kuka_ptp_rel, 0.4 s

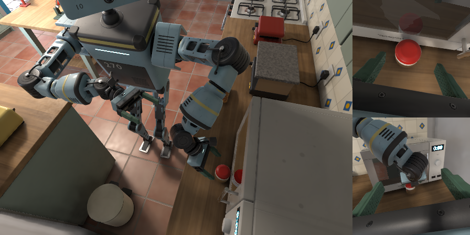R joints 103 4 -90 109 3 -30 -104, 376 258 283, 26 96 -4, 96 -26 14, 105. L joints -29 127 17 108 -110 77 135, 440 542 98, 6 67 -74, 100 -9 1, 90. Torso joints 478. Camera 733 506 831, -53 -20 -82, -29 96 -4

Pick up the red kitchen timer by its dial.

R: PTP_REL {A1 0.03, A2 -0.08, A3 -0.01, A4 -0.04, A5 0.02, A6 -0.04, A7 0.00}
L: PTP_REL {A1 -0.49, A2 -0.59, A3 -0.50, A4 -0.37, A5 -1.12, A6 -0.95, A7 -0.29}
